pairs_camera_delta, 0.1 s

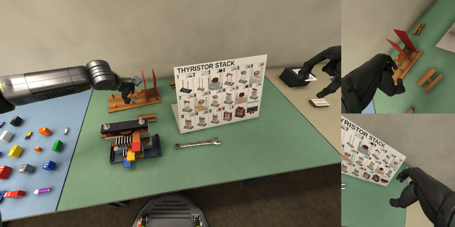R 405 -84 382, 0 62 79, 0 -79 62, 62, tips 15 8 124, 23 85 125, 6 85 126, -10 41 66, -21 39 59. L -183 -74 625, 1 62 78, -12 78 -62, 17, tips 17 -24 106, 17 -70 107, 6 -44 74, -10 -40 66, -21 -39 60. Base. Head 0 48. Camera 565, 0 -62 -79

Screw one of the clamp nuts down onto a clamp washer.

R: position x=+0 y=+0 z=+0 rotation rx=+0.0 ry=+0.0 rz=+0.0 grip=+1 thumb thumb_x=+0 thumb_y=+0 thumb_z=+0 ring ring_x=+0 ring_y=+0 ring_z=-1 little little_x=+0 little_y=+0 little_z=-1 | L: position x=-13 y=-10 z=+33 rotation rx=+0.5 ry=-6.5 rz=-8.2 thumb thumb_x=+0 thumb_y=-1 thumb_z=+1 index index_x=+0 index_y=+0 index_z=+0 middle middle_x=+0 middle_y=+0 middle_z=+0 ring ring_x=+0 ring_y=+0 ring_z=+0 little little_x=+1 little_y=+0 little_z=-1 | base forward=+0 left=+0 turn_left=+0.0 | head pan=+0.1 tilt=+0.0
